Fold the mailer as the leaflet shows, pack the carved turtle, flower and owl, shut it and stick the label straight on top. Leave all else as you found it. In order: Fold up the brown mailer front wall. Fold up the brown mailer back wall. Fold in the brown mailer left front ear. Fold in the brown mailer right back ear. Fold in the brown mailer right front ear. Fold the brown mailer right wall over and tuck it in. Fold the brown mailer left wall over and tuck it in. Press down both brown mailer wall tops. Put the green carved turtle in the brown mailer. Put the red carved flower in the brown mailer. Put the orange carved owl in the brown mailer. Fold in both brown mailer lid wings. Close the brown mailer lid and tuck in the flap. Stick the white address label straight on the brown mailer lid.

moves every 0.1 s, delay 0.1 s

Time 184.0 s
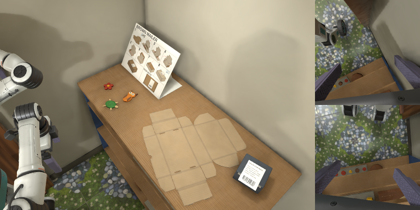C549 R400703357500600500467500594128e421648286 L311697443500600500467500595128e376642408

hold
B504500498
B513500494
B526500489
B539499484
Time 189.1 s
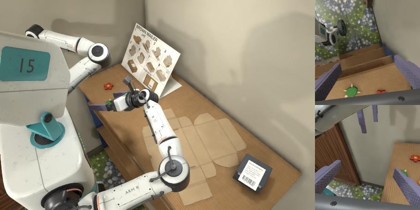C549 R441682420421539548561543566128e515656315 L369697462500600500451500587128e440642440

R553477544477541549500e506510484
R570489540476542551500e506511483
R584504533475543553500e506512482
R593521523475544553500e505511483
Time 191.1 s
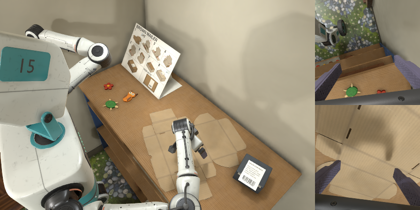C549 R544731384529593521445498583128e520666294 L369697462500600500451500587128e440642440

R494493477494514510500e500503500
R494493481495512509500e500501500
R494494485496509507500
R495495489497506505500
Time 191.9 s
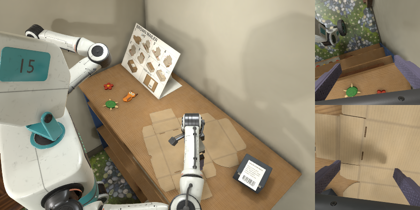C549 R540727371513599504468500595128e520666294 L369697462500600500451500587128e440642440

hold
R500500500 L486478488495503511500
L473455477490505523496
L474443471488505527500
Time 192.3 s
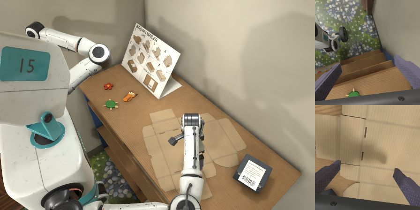C549 R540727371513599504468500595128e520666294 L363688457484598493454499589128e442644438

L479441468488503527493
L485440467488500528500
L491439467488499529500
L497440467488497529500
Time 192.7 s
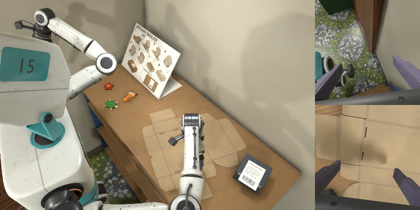C549 R540727371513599504468500595128e520666294 L357662443446581478457496590121e448651432

L501443468489496529496e511526487
L505446470489495528500
L508448472489495528500
L511451476489495529500
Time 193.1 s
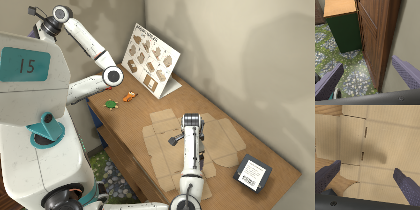C549 R540727371513599504468500595128e520666294 L359638430421548463454492588117e452663427

L513453479489494528497
L516455481489494528500
L518456483488494528500e496536497
L523457486488493527500e494535498
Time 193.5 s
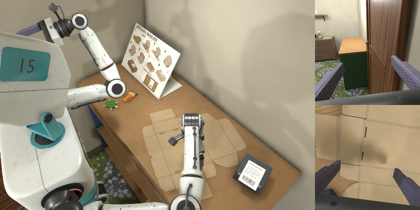C549 R540727371513599504468500595128e520665294 L366618422413505451451487586114e452679426

L527458488489493527497e491535500
L532461490489492527500e488537502
L536463491489492527500e486535502
L541465492489491527500
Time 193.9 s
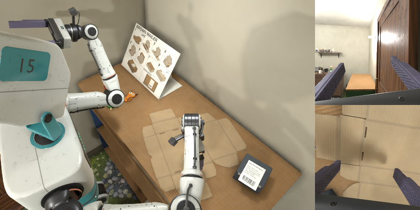C549 R540727371513599504468500595128e520666294 L380601418425463445448482584111e447694426

L546468493490491527500
L551473495490490527500
L555477495491489527496
L558482495492489527500
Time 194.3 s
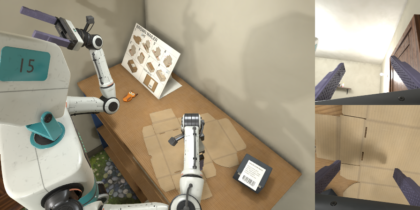C549 R540727371513599504468500595128e520665294 L402588415455430445445473579111e438707429

L561487496493489527494
L563493497495489528500e465521519
L565498497496489528494
L565504496497488528500
